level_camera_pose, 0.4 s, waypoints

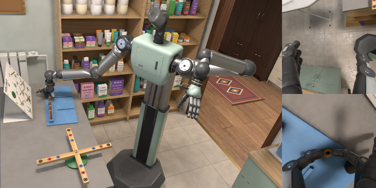R -584 1300 1711, -13 99 8, -86 -15 48, 15, tips 0 -20 128, 23 99 132, 0 13 130, -23 100 132. L 355 801 1079, -21 91 -36, -30 29 91, 126, tips 0 76 145, 23 -74 147, 0 -74 147, -23 -74 147. Base. Camera 2151, 8 56 83, 99 -14 0
R354825678487599508414485548015t500500500i500500500m500500500r500500500 L589700520479591464470529591126t500500500i500500500m500500500r500500500 B500500500

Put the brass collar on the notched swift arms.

R354824678487599508414485548000t500508497i500490508m500489495r500490508
